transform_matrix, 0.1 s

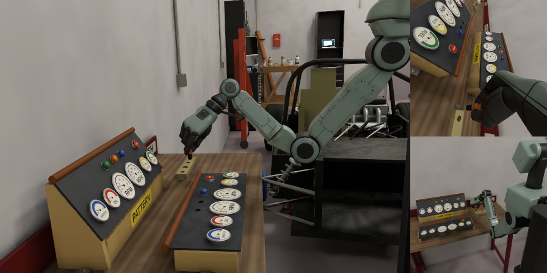R 744 -48 116, 41 -29 -87, 58 82 0, 5, tips 19 39 148, 21 72 150, 9 54 76, -14 52 68. Base. Camera 629 1192 450, 5 -97 -23, -100 -3 -5
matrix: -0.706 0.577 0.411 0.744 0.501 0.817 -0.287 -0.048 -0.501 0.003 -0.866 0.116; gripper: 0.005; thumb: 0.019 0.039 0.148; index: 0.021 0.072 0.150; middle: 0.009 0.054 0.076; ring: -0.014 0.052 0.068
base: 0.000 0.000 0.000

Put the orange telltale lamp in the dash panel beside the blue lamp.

matrix: -0.709 0.578 0.404 0.735 0.506 0.816 -0.278 0.006 -0.491 0.007 -0.871 0.119; gripper: 0.000; thumb: 0.021 0.056 0.144; index: 0.023 0.056 0.145
